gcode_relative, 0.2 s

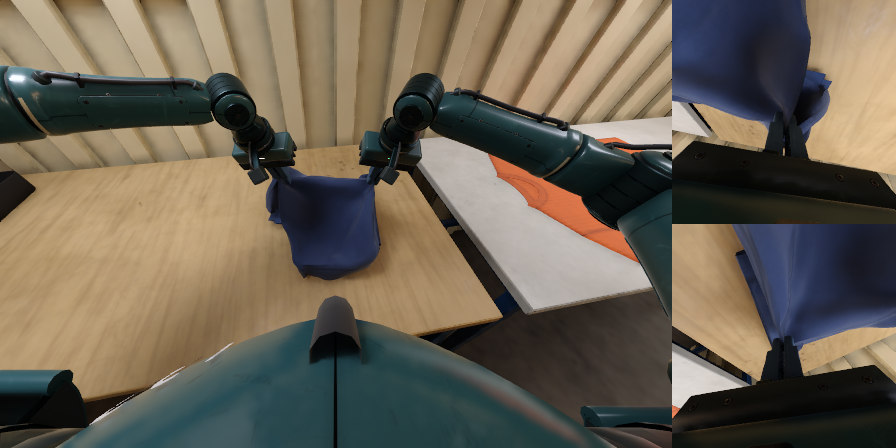R 539 -89 965, 35 17 -92, -2 98 18, 4. L 542 121 965, 34 -18 -92, 9 98 -16, 5. Base. Head 0 48. Camera 108 0 1287, 67 0 -74, 0 -100 0

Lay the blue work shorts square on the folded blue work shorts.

T1 G91 G1 X18.1 Y-0.4 Z-11.8 A0.0 B-0.8 C0.1 S5.0
T2 G91 G1 X17.5 Y-1.1 Z-10.9 A0.0 B-0.3 C0.0 S0.0
